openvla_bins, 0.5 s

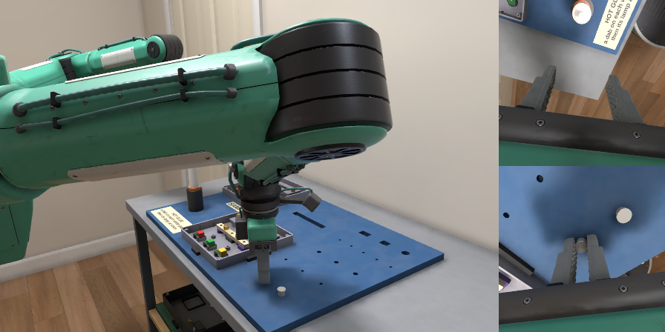R 26 197 770, 5 96 28, 1 28 -96, 14. L -200 -92 1108, 6 96 28, -78 22 -58, 60. Base. Camera 438, -5 -96 -28

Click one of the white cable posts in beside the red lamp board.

107 90 149 128 128 128 0 128 128 128 128 128 128 139 128 128 128
